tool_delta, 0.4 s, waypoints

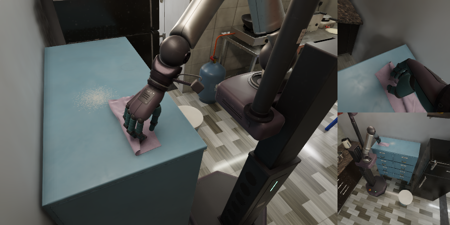R -56 429 406, -6 100 7, -67 1 -75, 27, tips 15 26 124, 21 67 125, 4 67 125, -12 68 122, -28 70 109. Camera 1575, 1 66 75, 100 -2 0

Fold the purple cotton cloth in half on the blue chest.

R499502508500500500501t500500500i500500500m500500500r500500500
